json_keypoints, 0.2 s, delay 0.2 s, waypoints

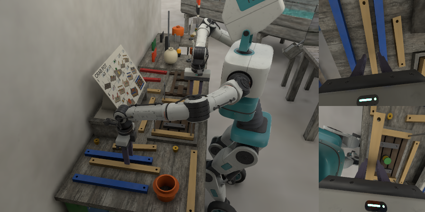R 261 150 203, 0 0 -100, 97 25 0, 31. L 433 581 76, -1 0 -100, 25 -97 0, 43. Base. Camera -17 1189 900, 35 -74 -58, -91 -43 -1
{"right": {"points": [260.8, 149.6, 322.8, 236.3, 143.2, 202.7, 285.8, 155.8, 202.8]}, "left": {"points": [434.1, 581.5, 196.2, 441.1, 550.7, 76.3, 425.5, 611.7, 76.2]}, "base": [0.0, 0.0, 0.000]}

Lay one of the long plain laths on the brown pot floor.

{"right": {"points": [261.1, 150.1, 323.4, 242.7, 145.0, 203.5, 278.4, 154.4, 203.3]}, "left": {"points": [435.1, 582.4, 194.2, 442.8, 551.5, 74.3, 427.3, 612.6, 74.2]}}
